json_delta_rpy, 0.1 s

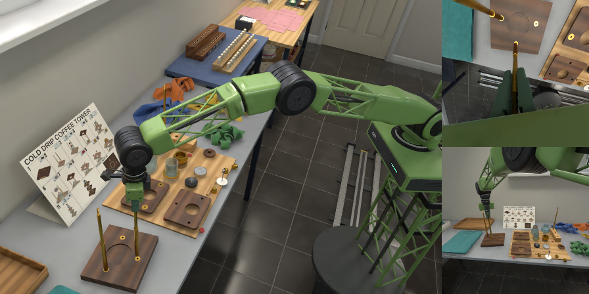R 1107 356 281, 0 0 -100, 11 -99 0, 9. Base. Camera 999 1159 1189, -12 -77 -63, -99 7 10

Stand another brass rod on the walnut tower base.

{"arm": {"position": {"x": 0.0, "y": -0.7, "z": -5.4}, "grip": 0.00}}
